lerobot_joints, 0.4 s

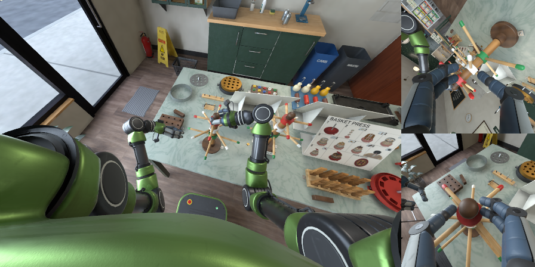R joints -10 11 122 64 -107 69, 526 17 350, 52 56 -65, 73 -68 0, 42, tips 0 -30 145, 12 29 146, -12 29 147. L joints 29 -5 120 45 -95 -130, 443 198 259, 11 -93 -35, 70 32 -63, 34, tips 0 26 145, 12 -25 147, -12 -25 147. Torso joints 729. Base. Camera 99 14 898, 49 10 -87, 20 -98 0
{"right_j1.pos": -9.7, "right_j2.pos": 11.2, "right_j3.pos": 121.7, "right_j4.pos": 64.5, "right_j5.pos": -106.6, "right_j6.pos": 69.4, "right_grip.pos": 33, "right_thumb_x.pos": 0.0, "right_thumb_y.pos": -30.0, "right_thumb_z.pos": 145.0, "right_index_x.pos": 11.5, "right_index_y.pos": 28.8, "right_index_z.pos": 146.3, "right_middle_x.pos": -11.5, "right_middle_y.pos": 28.8, "right_middle_z.pos": 146.5, "left_j1.pos": 29.4, "left_j2.pos": -5.3, "left_j3.pos": 119.9, "left_j4.pos": 45.1, "left_j5.pos": -94.7, "left_j6.pos": -130.0, "left_grip.pos": 27, "left_thumb_x.pos": 0.0, "left_thumb_y.pos": 25.8, "left_thumb_z.pos": 145.3, "left_index_x.pos": 11.5, "left_index_y.pos": -25.2, "left_index_z.pos": 146.8, "left_middle_x.pos": -11.5, "left_middle_y.pos": -25.0, "left_middle_z.pos": 146.6, "t1.pos": 729.0, "forward.pos": 0.0, "left.pos": 0.0, "turn_left.pos": 0.0}

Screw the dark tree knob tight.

{"right_j1.pos": -9.7, "right_j2.pos": 10.9, "right_j3.pos": 121.5, "right_j4.pos": 64.3, "right_j5.pos": -106.3, "right_j6.pos": 69.0, "right_grip.pos": 33, "right_thumb_x.pos": 0.0, "right_thumb_y.pos": -30.0, "right_thumb_z.pos": 144.9, "right_index_x.pos": 11.5, "right_index_y.pos": 28.4, "right_index_z.pos": 146.3, "right_middle_x.pos": -11.5, "right_middle_y.pos": 28.2, "right_middle_z.pos": 146.5, "left_j1.pos": 29.4, "left_j2.pos": -5.3, "left_j3.pos": 119.9, "left_j4.pos": 45.1, "left_j5.pos": -94.7, "left_j6.pos": -130.0, "left_grip.pos": 27, "left_thumb_x.pos": 0.0, "left_thumb_y.pos": 25.5, "left_thumb_z.pos": 145.2, "left_index_x.pos": 11.5, "left_index_y.pos": -25.3, "left_index_z.pos": 146.7, "left_middle_x.pos": -11.5, "left_middle_y.pos": -25.5, "left_middle_z.pos": 146.6, "t1.pos": 729.0, "forward.pos": 0.0, "left.pos": -0.1, "turn_left.pos": 0.0}
